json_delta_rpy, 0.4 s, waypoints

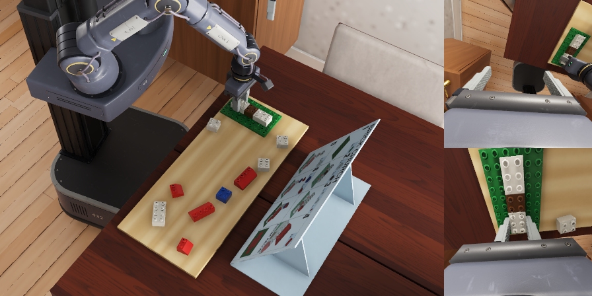R 459 -22 35, -1 0 -100, -25 -97 0, 31. L 477 204 246, 0 0 -100, 0 -100 0, 110. Base. Camera 797 -1137 1391, -20 56 -81, 93 36 3

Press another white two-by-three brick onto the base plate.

{"right": {"position": {"x": 0.1, "y": 0.6, "z": 0.2}, "rotation": {"roll": 0.1, "pitch": 0.0, "yaw": -0.4}, "grip": 0.41}, "left": {"position": {"x": 0.7, "y": 0.2, "z": 0.0}}}
